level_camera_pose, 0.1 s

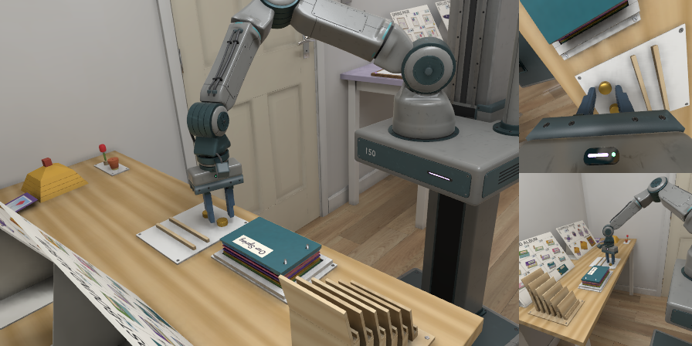R -131 483 860, -1 100 0, -92 -1 -40, 36. Base. Camera 515, -4 41 91, 100 9 0
R467621465499600500408499460036 B500500500

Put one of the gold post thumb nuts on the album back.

R467623465
